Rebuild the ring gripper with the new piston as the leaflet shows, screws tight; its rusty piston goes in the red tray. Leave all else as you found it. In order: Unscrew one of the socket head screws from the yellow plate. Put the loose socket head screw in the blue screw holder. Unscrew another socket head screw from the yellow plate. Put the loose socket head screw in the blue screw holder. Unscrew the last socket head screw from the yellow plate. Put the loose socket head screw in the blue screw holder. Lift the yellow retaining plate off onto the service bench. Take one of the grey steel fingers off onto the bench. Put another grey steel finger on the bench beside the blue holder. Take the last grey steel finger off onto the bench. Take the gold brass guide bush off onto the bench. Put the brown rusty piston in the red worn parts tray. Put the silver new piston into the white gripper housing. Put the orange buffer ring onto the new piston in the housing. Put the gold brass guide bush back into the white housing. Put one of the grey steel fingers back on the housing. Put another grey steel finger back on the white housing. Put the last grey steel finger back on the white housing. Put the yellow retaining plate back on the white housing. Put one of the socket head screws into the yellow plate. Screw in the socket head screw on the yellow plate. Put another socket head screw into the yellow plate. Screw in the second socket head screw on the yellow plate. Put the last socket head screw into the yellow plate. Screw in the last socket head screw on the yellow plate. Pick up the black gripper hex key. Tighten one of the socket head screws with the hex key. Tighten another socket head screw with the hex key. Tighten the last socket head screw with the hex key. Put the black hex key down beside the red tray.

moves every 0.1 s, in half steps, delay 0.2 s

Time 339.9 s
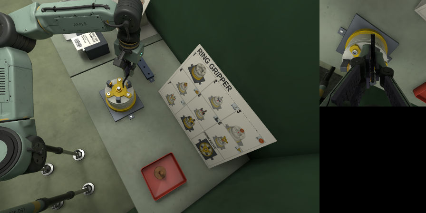C568 R489647337493599489585500447005e406611346

R575536414481576504500e605508489
R573534415481574504500e614518484
R573534415481574504500e612512474
R574534417480574502500e609508464
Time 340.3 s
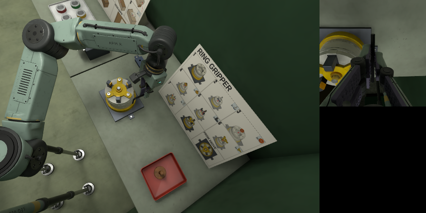C568 R505655318480596482541491409005e430615344

R576534416480576502500e612504450
R574534417483574503500e612510441
R574534417483574503500e607506430
R574534417480576502500e607506418
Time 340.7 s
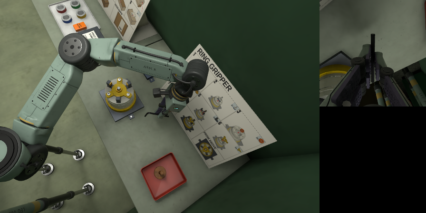C568 R521662300467593483488478403005e455617334

R570534422482572501500e595508414
R558538436485562502500e576510420
R543542454488548500500e554508438
R526544473493528500500e533516465
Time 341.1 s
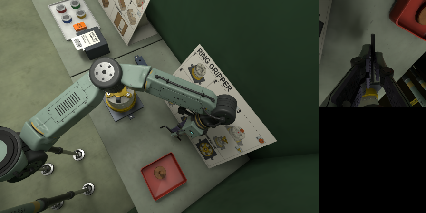C568 R536670283456590491443465426005e476619315

R513546487e515518486
R507546496
R502538499
R500522500
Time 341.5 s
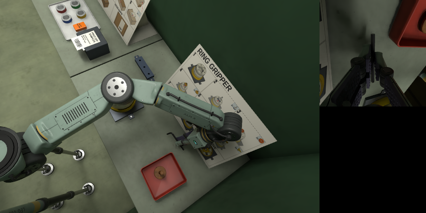C568 R539680279455589494434462435005e481623310

hold
hold
hold
R501498502500500500520
hold
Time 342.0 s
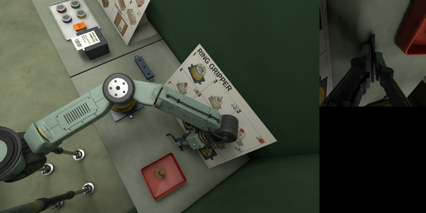C568 R539682279456589494434463435005e481624311

R500496500
R499494498
R500492500
R500490500
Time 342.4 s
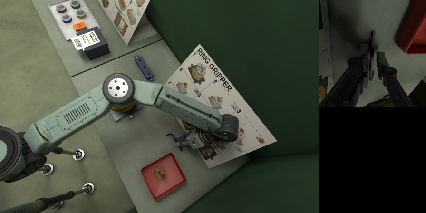C568 R540682279456589494434463435021e481624311

R498474501
R495458503501502497500
R490448511501510478500e463452531
R483444515502518460500e430434558
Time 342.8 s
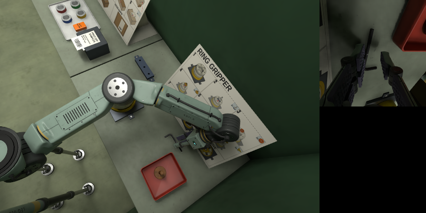C568 R539678279456590494434463435026e480621311

R478442518500522453500e410436567
R476444519499522452500e409460570
R481456516501518462500e428492559
R487470513501512474500
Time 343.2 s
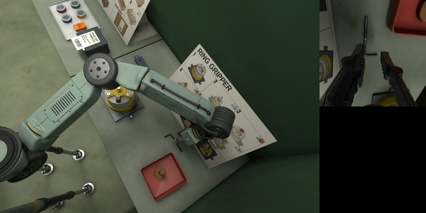C568 R535666282483599499418485445026e462609325

R494486506499506487500
R498494501500502496500
R500500500
hold
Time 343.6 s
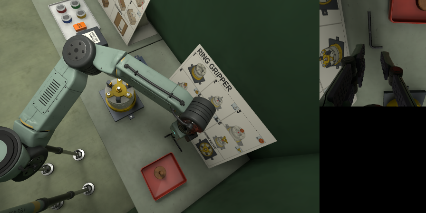C568 R533660284500600500413500451026e455609330

hold
hold
hold
hold
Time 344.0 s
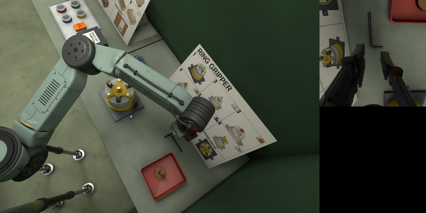C568 R533660284500600500413500451026e456609330

hold
hold
hold
hold
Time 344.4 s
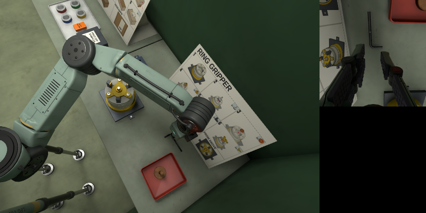C568 R533660284500600500413500451026e456609330

done
